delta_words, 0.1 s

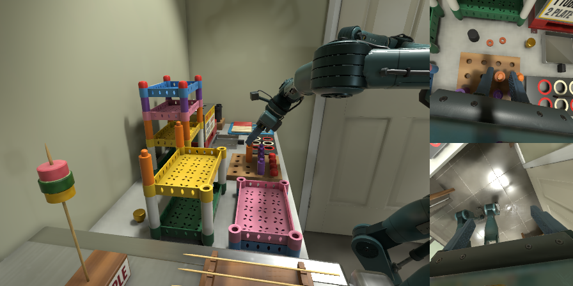R 497 146 912, 0 100 0, 48 0 88, 110. L 119 273 733, -55 82 18, 32 0 95, 31. Base. Camera 379, -1 36 93, 100 2 0

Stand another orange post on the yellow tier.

L left 4 down 20 away 1 tipaway 0 B500500500
